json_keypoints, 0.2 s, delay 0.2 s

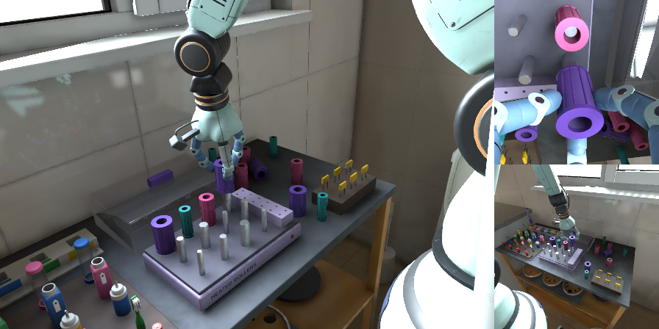R 448 11 910, 12 -19 -98, 87 -45 19, 32, tips 0 -23 146, 21 12 146, -20 12 146. Base. Camera -95 445 1272, 66 -60 -46, -69 -72 -5
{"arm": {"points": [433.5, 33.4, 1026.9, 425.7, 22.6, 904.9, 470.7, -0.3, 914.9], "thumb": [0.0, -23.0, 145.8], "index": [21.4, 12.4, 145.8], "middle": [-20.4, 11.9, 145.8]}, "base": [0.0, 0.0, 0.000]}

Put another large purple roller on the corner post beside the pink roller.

{"arm": {"points": [433.8, 33.2, 999.0, 431.1, 19.1, 878.4, 463.4, 2.3, 885.3], "thumb": [0.0, -7.5, 139.3], "index": [3.2, 2.6, 136.9], "middle": [-1.5, 0.7, 136.4]}, "base": [-0.3, 0.1, 0.000]}
